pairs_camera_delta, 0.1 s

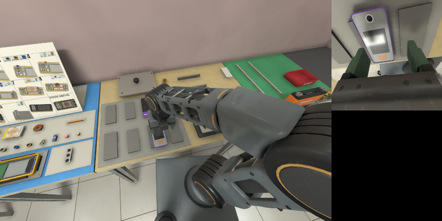R -16 70 550, 1 58 81, 97 -20 13, 74. Base. Head -4 54. Camera 548, 0 -58 -81

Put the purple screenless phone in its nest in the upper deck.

position x=-19 y=+9 z=+5 rotation rx=-0.1 ry=-0.4 rz=+0.3 | base forward=+0 left=+0 turn_left=+0.0
